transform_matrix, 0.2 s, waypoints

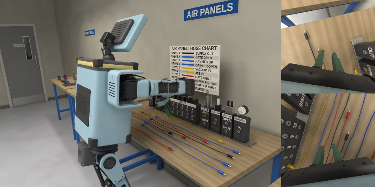R 427 -60 961, 28 -27 -92, -85 -52 -10, 27. L 425 486 969, 28 27 -92, 85 -51 11, 26. Base. Camera -471 -1133 1471, 51 82 -24, 84 -54 -5
right matrix: 0.449 -0.849 0.280 0.427 -0.811 -0.518 -0.273 -0.060 0.376 -0.104 -0.921 0.961; gripper: 0.027
left matrix: 0.442 0.852 0.280 0.425 0.815 -0.512 0.271 0.486 0.374 0.109 -0.921 0.969; gripper: 0.026
base: 0.000 0.000 0.000

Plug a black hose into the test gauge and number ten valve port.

right matrix: 0.328 -0.922 0.204 0.411 -0.866 -0.380 -0.325 -0.082 0.377 -0.069 -0.923 0.953
left matrix: 0.318 0.925 0.209 0.409 0.869 -0.373 0.327 0.522 0.380 0.078 -0.922 0.960
